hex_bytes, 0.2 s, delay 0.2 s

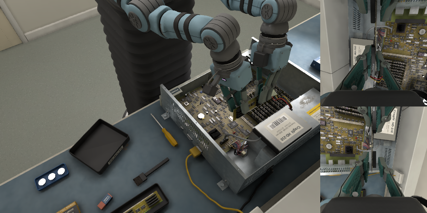R 182 519 394, 34 94 -11, 58 -29 -76, 21. L 260 540 445, 0 94 -35, -59 28 76, 9. Camera 767, -5 79 61, 100 6 0

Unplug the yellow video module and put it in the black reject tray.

804800818800800800D33800800800800800800FFF
